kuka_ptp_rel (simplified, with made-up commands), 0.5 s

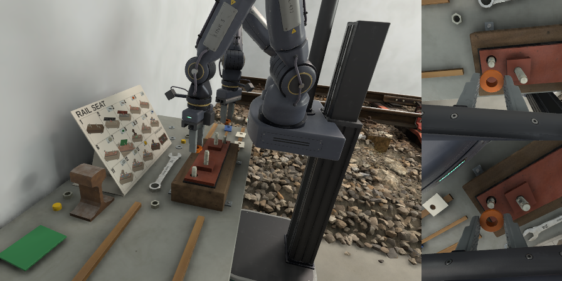R joints -24 56 33 120 -62 47 -50, 261 61 191, 0 0 -100, 42 91 0, 35. L joints 21 20 -7 129 -36 26 -6, 307 340 190, 0 0 -100, -17 -99 0, 35. Torso joints 580. Base. Camera 139 984 514, 17 -89 -42, -97 -22 8

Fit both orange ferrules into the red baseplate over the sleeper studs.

R: PTP_REL {A1 -2.26, A2 6.70, A3 -6.81, A4 -0.41, A5 -8.51, A6 -6.37, A7 6.02}
R: GRIP(0.5)
L: PTP_REL {A1 -1.86, A2 10.67, A3 -5.78, A4 -1.22, A5 -5.64, A6 -10.19, A7 5.57}
L: GRIP(0.0)
